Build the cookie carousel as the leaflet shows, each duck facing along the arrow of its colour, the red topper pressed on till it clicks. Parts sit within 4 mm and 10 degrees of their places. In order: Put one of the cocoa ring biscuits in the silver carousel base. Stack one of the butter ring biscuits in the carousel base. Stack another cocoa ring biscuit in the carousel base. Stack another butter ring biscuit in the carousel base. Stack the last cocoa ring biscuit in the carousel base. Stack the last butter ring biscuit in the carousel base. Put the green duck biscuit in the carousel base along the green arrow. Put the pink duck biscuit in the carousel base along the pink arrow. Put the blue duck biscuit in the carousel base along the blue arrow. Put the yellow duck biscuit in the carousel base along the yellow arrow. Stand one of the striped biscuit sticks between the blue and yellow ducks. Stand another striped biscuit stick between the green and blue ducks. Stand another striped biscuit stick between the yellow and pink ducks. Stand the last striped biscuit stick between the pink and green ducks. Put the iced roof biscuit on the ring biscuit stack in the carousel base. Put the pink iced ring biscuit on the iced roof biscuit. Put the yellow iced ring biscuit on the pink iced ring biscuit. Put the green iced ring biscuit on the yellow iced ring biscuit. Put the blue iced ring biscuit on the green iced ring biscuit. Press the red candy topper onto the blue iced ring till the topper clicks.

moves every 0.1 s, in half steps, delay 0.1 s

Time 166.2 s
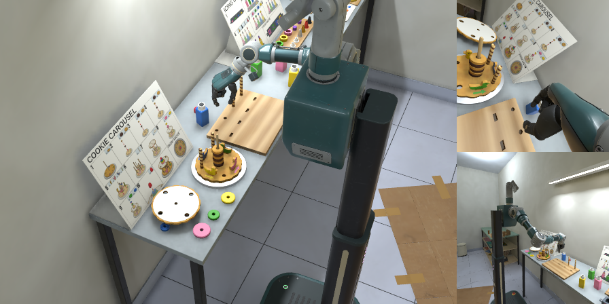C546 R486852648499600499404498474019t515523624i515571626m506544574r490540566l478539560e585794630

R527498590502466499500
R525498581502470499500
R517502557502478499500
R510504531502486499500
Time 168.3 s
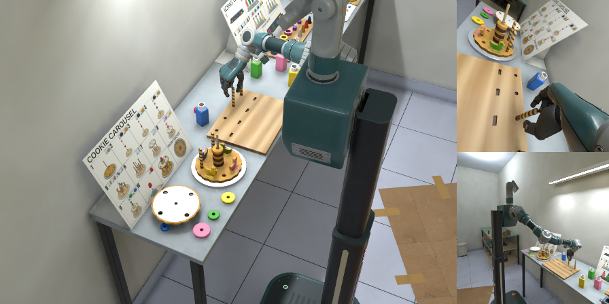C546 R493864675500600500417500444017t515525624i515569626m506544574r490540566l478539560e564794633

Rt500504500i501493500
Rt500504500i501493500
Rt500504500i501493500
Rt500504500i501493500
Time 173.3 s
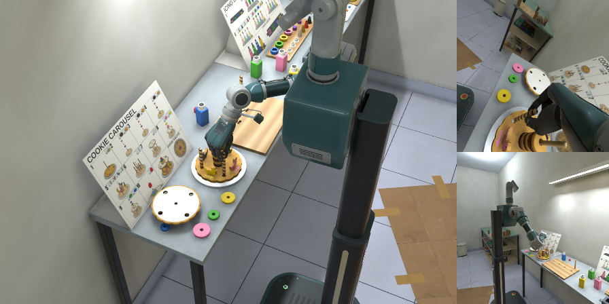C546 R485856580500600500434500425001t515534624i516554626m507545562r489543556l478542551e577805622

hold
R502502496
hold
hold
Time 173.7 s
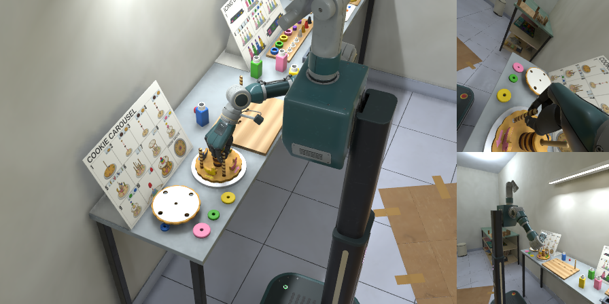C546 R485857580500600500434500425001t515534624i516554626m507545562r489543556l478542551e577806621

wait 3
R500500500499500498500
R500502503497500497500
hold
R502502499
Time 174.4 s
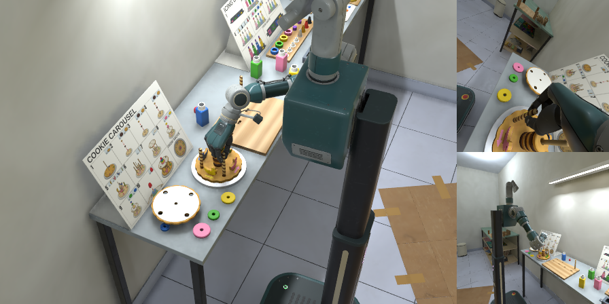C546 R485857581501600499434500425001t515534624i516554626m507545562r489543556l478542551e577806621

R502504496
R502506496
R500506497
R502506499
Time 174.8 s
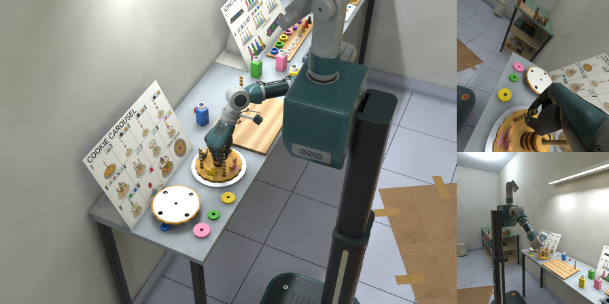C546 R485858581501600499434500425001t515534624i516554626m507545562r489543556l478542551e577806621

R502508499
R500508497
R500508497
R500506497
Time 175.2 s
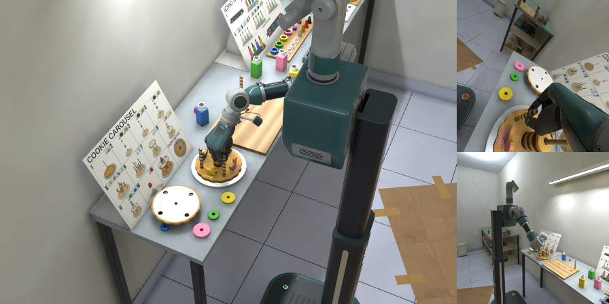C546 R485860581501600499434500425001t515534624i516554626m507545562r489543556l478542551e577806621

Re503506495
R500502497
R500502497
hold
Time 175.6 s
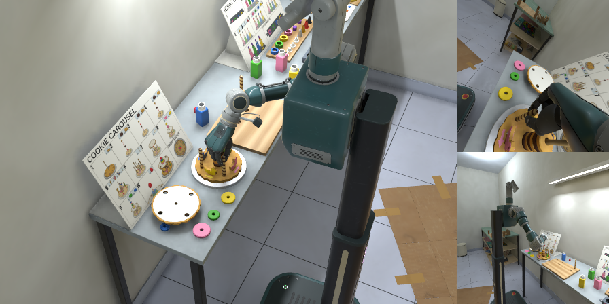C546 R485861581501600499434500425001t515534624i516554626m507545562r489543556l478542551e577807620

hold
Rt501513496i502487495
Rt501505499i501496499
Rt500499500i500501500
Rt500499500i500501500
Rt500498500i500501500
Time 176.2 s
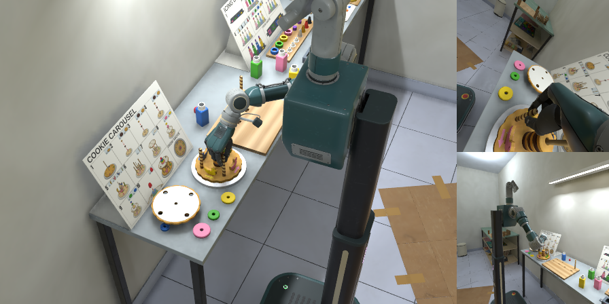C546 R485861581501600499434500425003t515533624i516556626m507545562r489543556l478542551e577807620

Rt500498500i500502500
Rt500495500i499507499m500500502r500499501l500499501
Rt500491500i499512499r500499502
Rt500494500m500499507r500498506l500498503
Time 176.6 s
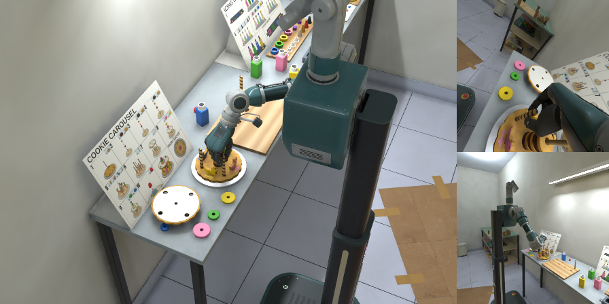C546 R485861581501600499434500425007t515530624i516558626m507545563r490543556l478542551e577807620

Rt500498500m500497506r500499504l501498506
Rt500501500m500499507r501497504l501499504
Rm500500505r500499505l501500503
R503496497t500501500
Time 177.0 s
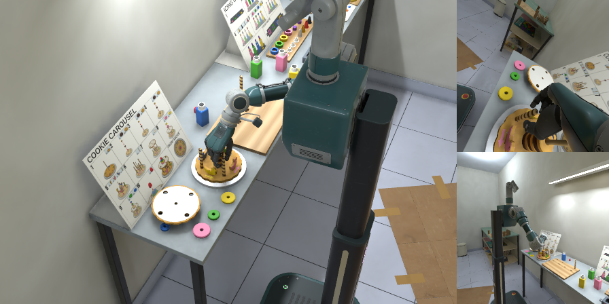C546 R485861581501600499434500425017t515524625i515569625m507543570r490540561l478540557e577807620

R503478497i500499500r500501503l500500502
R502456499500502500500t500498500i500501500m499500501
R501430510500506500500t500498500
R504410523500512500500m500500501l501499501
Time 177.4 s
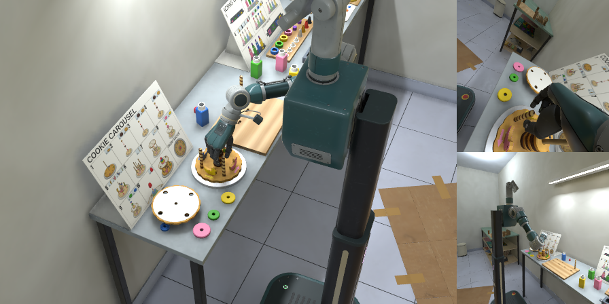C546 R485857581501600499434500425016t515525625i515569625m506543573r490540566l478540559e577806621

R507404539500518500500
R509410553500522500500
R512428569500526500500
R515446585500528500500
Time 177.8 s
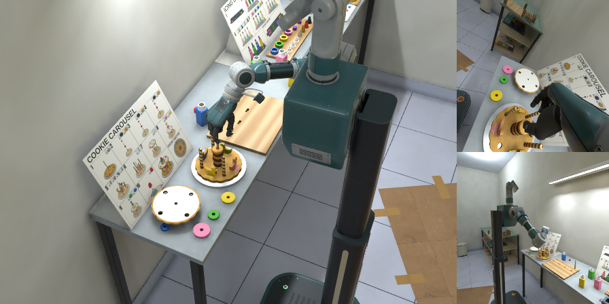C546 R486837590500600499425500434019t515523625i515570625m506543574r490540566l479539560e580797629

R514462596500528500500e545446525
R515474600500526500500e541452517
R515484603502526499500
R516490605502524499500
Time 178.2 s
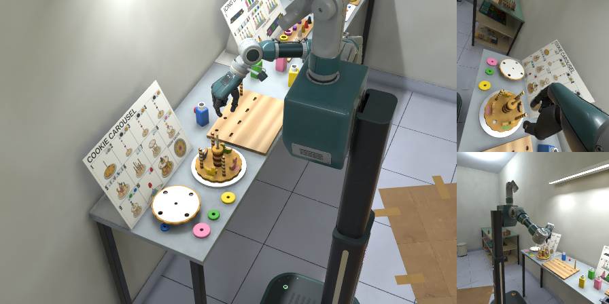C546 R489828610500600498413499451019t515523625i515570625m506543574r490540566l479539560e590786634

R516496605501524502500
R515502603501524502500
R515506603502526499500
R515510603502526499500
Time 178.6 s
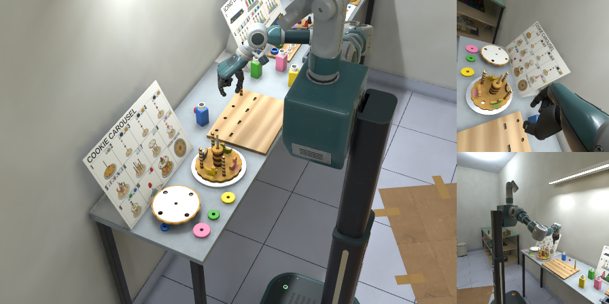C546 R493827634500600498405499468019t515523625i515570625m506543574r490540566l479539560e596778636

R516516602503526500500
R516522602503524500500
R516532599503524500500
R515540595503526500500
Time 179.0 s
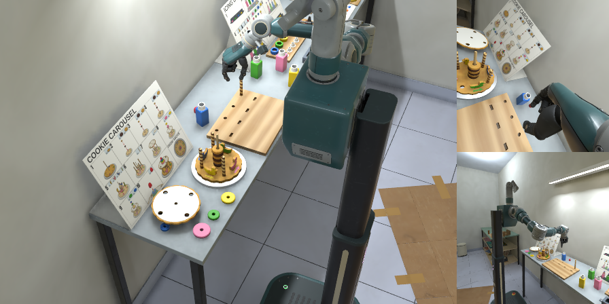C546 R496831658500600499401500487019t515523625i515570625m506543574r490540566l479539560e596778636

R514550590502526499500
R513556586503524500500
R512560579503524500500
R511556572503522500500
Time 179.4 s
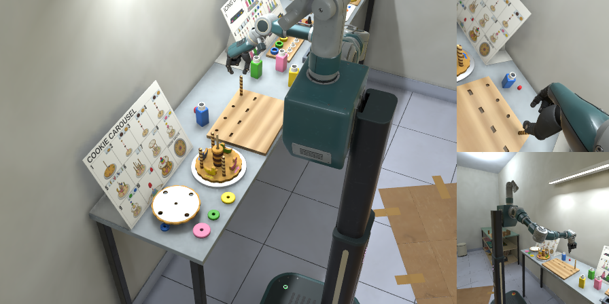C546 R499842679500600499400500506019t515523625i515570625m506543574r490540566l479539560e591783635

R507544552503516500500
R505530530503510500500
R503516510
R501504502
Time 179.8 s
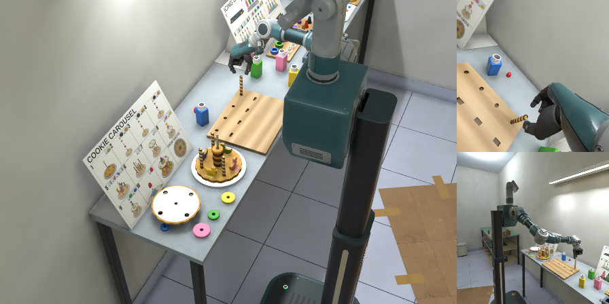C546 R501852691500600500402500519019t515523625i515570625m506543574r490540566l479539560e584789634

hold
R500498497
hold
hold
R502516496
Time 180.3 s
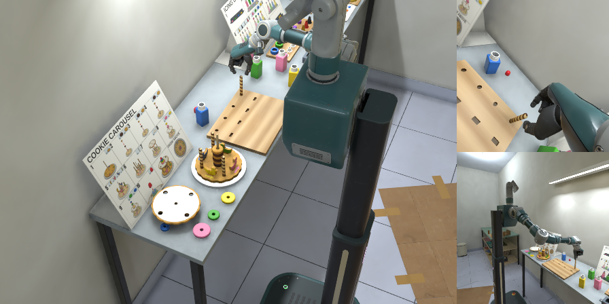C546 R501853692500600500402500519019t515523625i515570625m506543574r490540566l479539560e584789634

R502532496
R502538496
R502532496
R500518494
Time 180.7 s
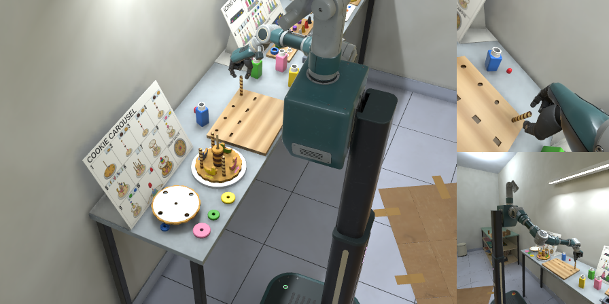C546 R501859692500600500402500519019t515523625i515570625m506543574r490540566l479539560e581792633

hold
R502498496
Rt500504500i500498500
Rt500506500i500495500
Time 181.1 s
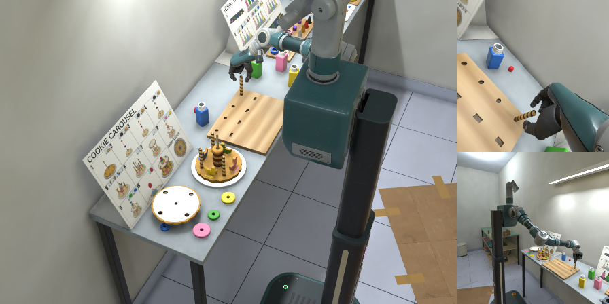C546 R501861692500600500402500519018t515523625i515570625m506543574r490540566l479539560e581793632

Rt500506500
Rt500505500i500495500
Rt500505500i500495500
Rt500504500i500495500
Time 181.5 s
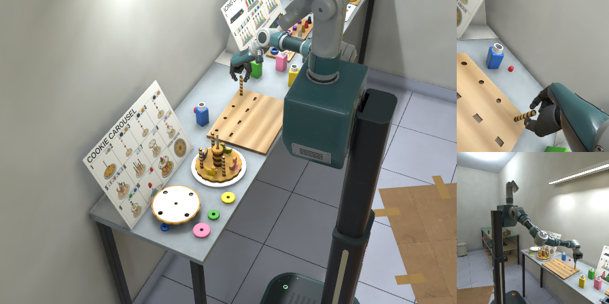C546 R501861692500600500402500519009t515530625i516564626m507543574r490540566l479539560e581793632

Rt500505500i500495500
Rt500505500i501495500
Rt500505500i501495500
Rt500503499i500497499
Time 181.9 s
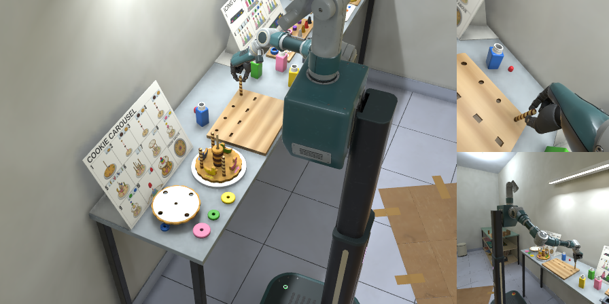C546 R501861692500600500402500519001t515535625i516559626m506543574r490540566l479539560e581793632

Rt501509497i501491497m500500498r500500498l500500498
Rt501515494i502485494m500500497r500500497
R500494497t502517493i503483493m500500497l501500497
R502478496t502517494i503482493m500500497r500500497
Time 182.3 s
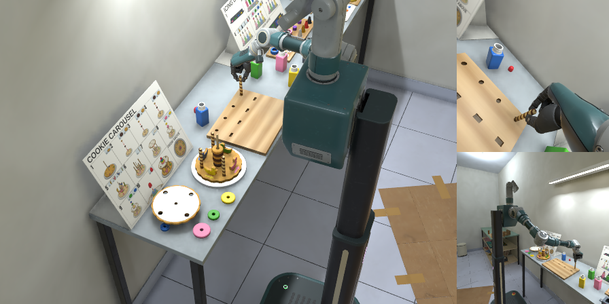C546 R501861692500600500402500519000t515537624i516558625m507543572r490540564l479539558e581793632

R501460492m500500497r500500497l501501497
R501446470i503483494m500500497r500500497
R500440445m500500497r500500497l500500498
R497446423m500500497r500500497l500500498
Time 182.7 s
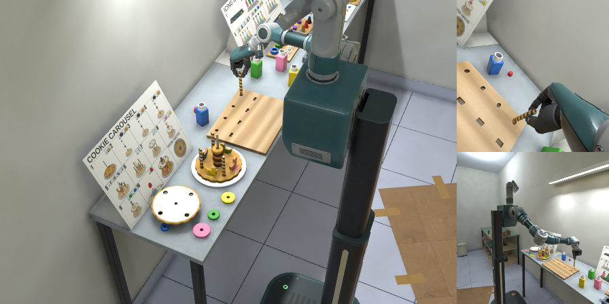C546 R501852688500600501402499519000t515537624i516557626m507544569r490540560l479540555e585790633

R496456409
R495466402m500500497r500501498l500501498
R494472400
R495478399
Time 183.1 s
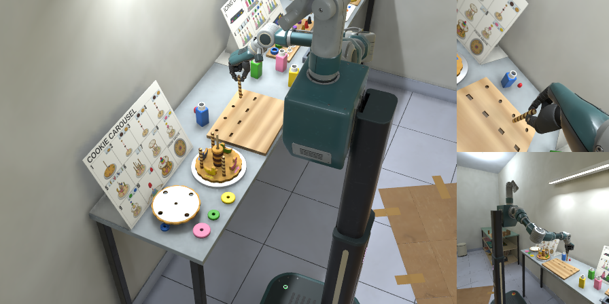C546 R500843668500600501402499519000t515537624i516557626m507544565r491541558l479540552e597783633

R494484397m500501498r499501499l500501499
R494490397
R495494396
R495498396r500502499
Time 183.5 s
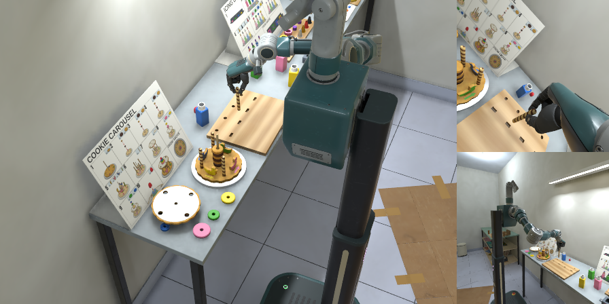C546 R498840646500600501402499519000t515537624i516557626m507545563r490542557l478541551e603783630

R495500396
R494502397
R494504397
R494508397
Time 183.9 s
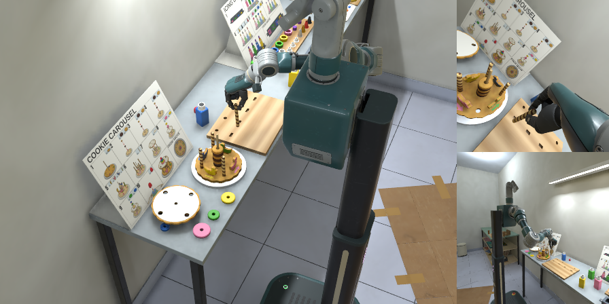C546 R497841624500600501402499519000t515537624i516557626m507545563r490543556l478541551e603791624

R495516399
R496532412
R497544429
R499544459
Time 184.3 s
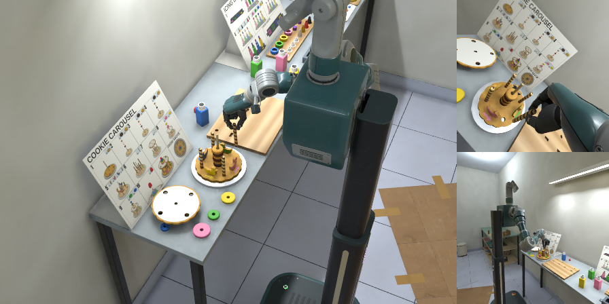C546 R495846604500600500402500519000t515537624i516557626m507545563r490543556l478541551e601802615

R501536483
R502522496
hold
hold
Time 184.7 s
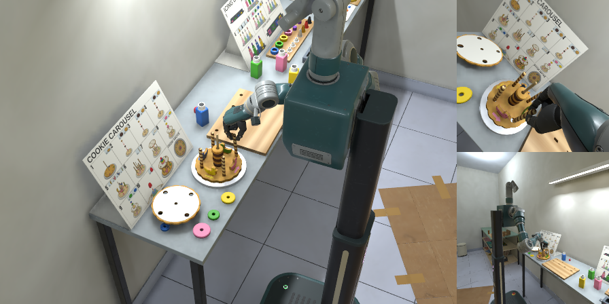C546 R495852601500600500402500519000t515537624i516557626m507545563r490543556l478541551e601807609

R500500497
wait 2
R500500497501500504500
R502502499501500507500
R503504497501500507500
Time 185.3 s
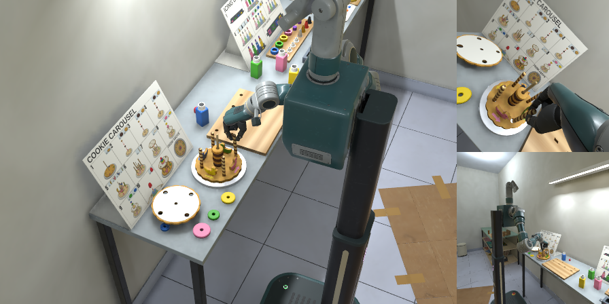C546 R495853601498600501402498519000t515537624i516557626m507545563r490543556l478541551e602807609

R503506497502500506500
R500506497
R500508497501500502500
R500506497
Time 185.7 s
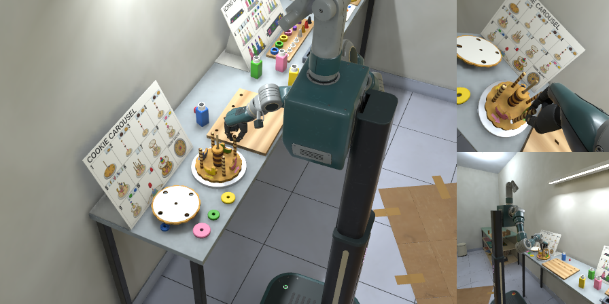C546 R495854601494600502402494519000t515537624i516557626m507545563r490543556l478541551e604806607

hold
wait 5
R500502497
hold
R500504497
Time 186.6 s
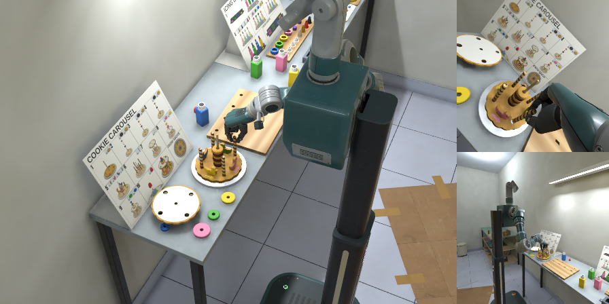C546 R496855601494600502402494519000t515537624i516557626m507545563r490543556l478541551e604807606

R499504498
R499504498
R500504497
R500506497t503517494i503483493
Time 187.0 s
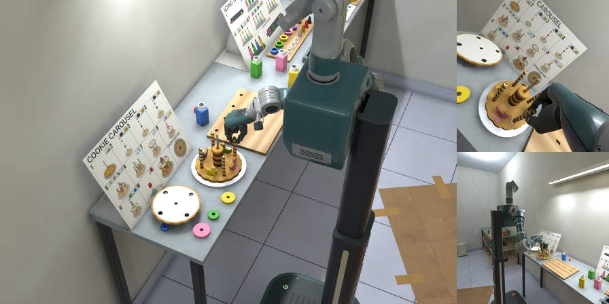C546 R495856601494600502402494519000t515537624i516557626m507545563r490543556l478541551e604807606

R500506497
R500506497
R500508497
R500508497
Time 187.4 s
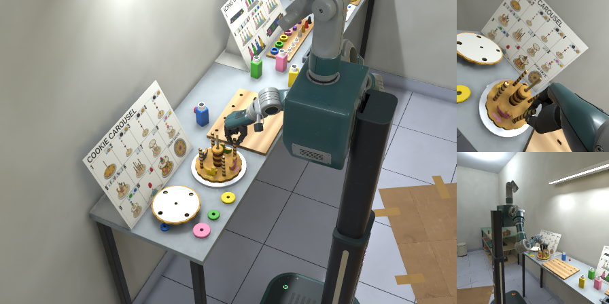C546 R495857601494600502402494519000t516536624i517557626m507545563r490543556l478541551e604807606

R499506498
R499504498
R500504497
hold
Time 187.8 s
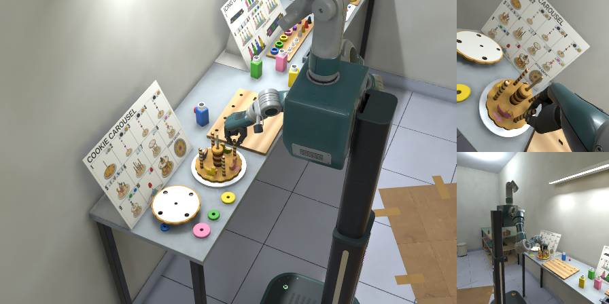C546 R495859601494600502402494519000t516536624i517557626m507545563r490543556l478541551e604808605

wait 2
Rt501509497i501491497
Rt500501500i500499500
Rt500499500i500501500
Rt500499500i500501500
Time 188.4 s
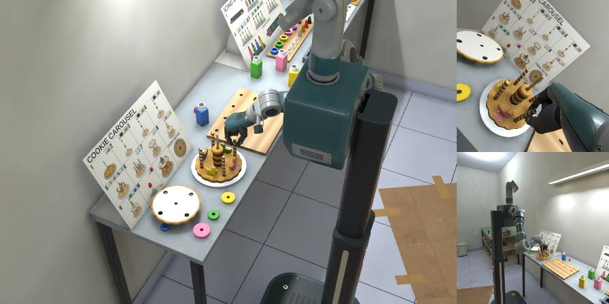C546 R495859601494600502402494519001t516536624i516558626m507545563r490543556l478541551e604808605

Rt500498500i500502500
Rt500498500i500502500
Rt500492499i499508499m500499504r500498504l500500502
Rt500492500i499508500r500499503l500499503
Ri499506500m500498505r500498507l501498506
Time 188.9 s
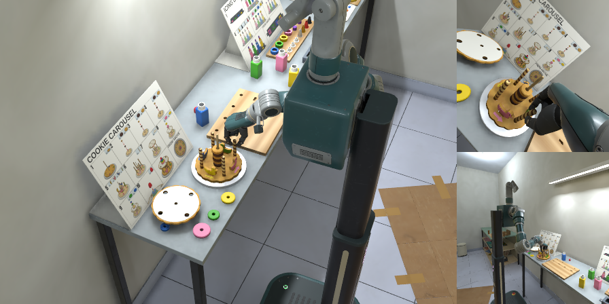C546 R495859601494600502402494519007t515531624i516562626m507544564r490543557l478541551e604808605

Rm500500506
Rr500500504l500500503
Rm499501504r500500502l500500502
Rr500500502l500500502
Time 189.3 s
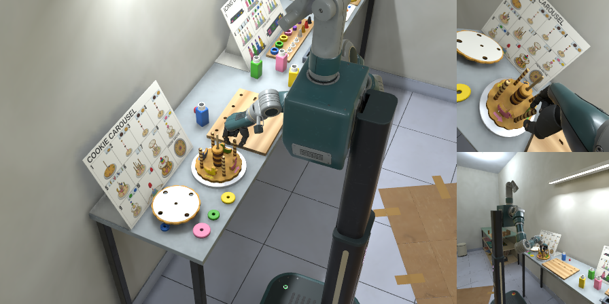C546 R495859601494600502402494519015t515525625i515568626m507543571r490541563l479539557e604808605

Rm500500502
R500490497
R500472497r500499501
R498452494507490499500t500502500i500498500
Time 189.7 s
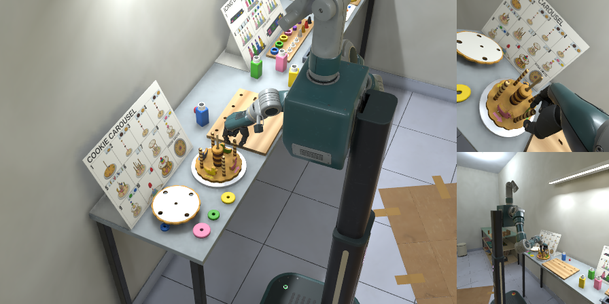C546 R495857601494600502402494519016t515525625i515568626m507543574r490541565l479539559e604808605

R495438488519472497500
R494436484528458492500
R493444480532452491500
R492454478532452491500
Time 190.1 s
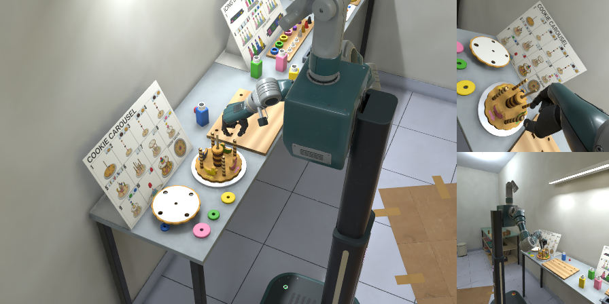C546 R495845599495599516400496495013t515527625i515567626m507544574r490540566l479539559e601803614

R494458474532450491500
R492462472533450493500
R491470468533450493500
R489478465533450493500
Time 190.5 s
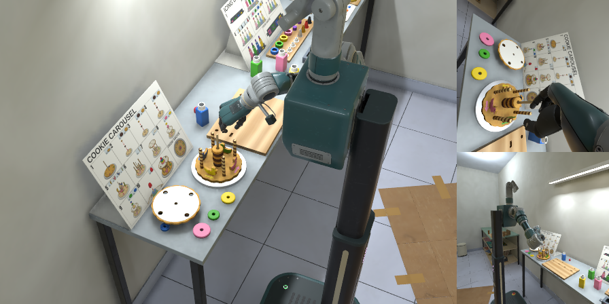C546 R493836595491592538409508459013t515527625i515566626m507544574r490540566l479539559e591798624

R486486459532448494500
R484492453530448495500
R484498451530450495500
R484502451530450495500
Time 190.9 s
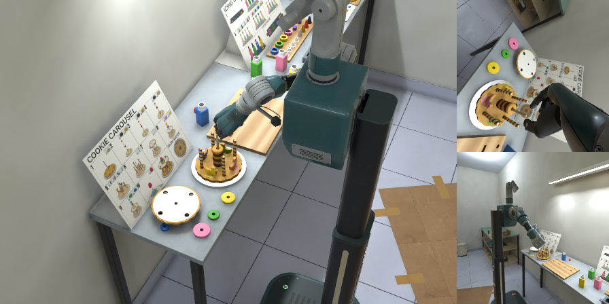C546 R489833586476581553432525431013t515527625i515566626m507544574r490540566l479539559e580800627

R482502452530448495500
R484504453530446498500
R484506453528448499500
R488510458528448499500
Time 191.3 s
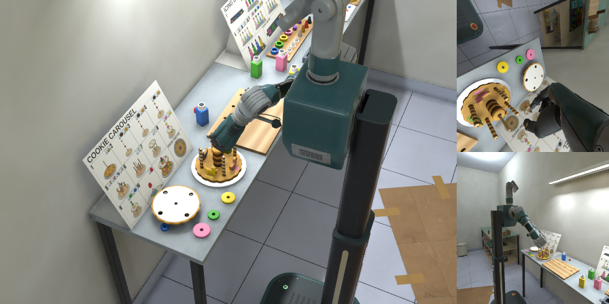C546 R484833577455568558463545418013t515527625i515566626m507544574r490540566l479539559e569803625

R490518464530446501500
R491528471529446504500
R491532474528448505500
R495538478527448503500
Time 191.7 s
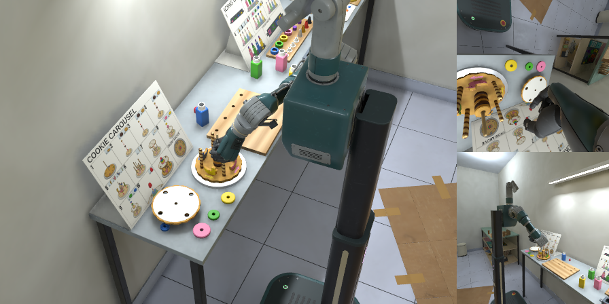C546 R480837569432555549495563422013t515527625i515566626m507544574r490540566l479539559e562803625

R496542480527446503500
R496546483528446505500
R495546485528446505500
R495548485528446505500
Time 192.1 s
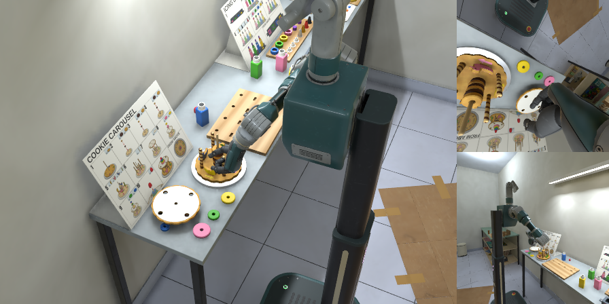C546 R478847565415544528521578441013t515527625i515566626m507544574r490540566l479539559e560801627

R494546487526446506500
R494546487525446505500
R494548490528446505500
R492548488528446505500
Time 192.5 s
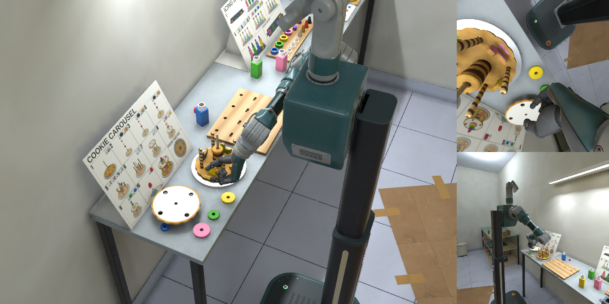C546 R476857561407537500535589471013t515527625i515566626m507544574r490540566l479539559e557798629

R491546487528446505500
R491546487525446505500
R488546486525450505500
R485542486520462504500
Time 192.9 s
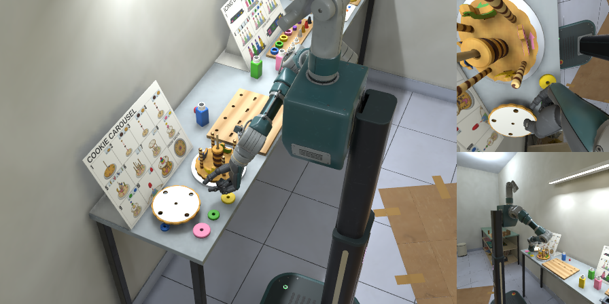C546 R474867558412536470536593504013t515527625i515566626m507544574r490540566l479539559e551796630

R483534486511480501500
R485522489504492499500
R492510494
R497502497
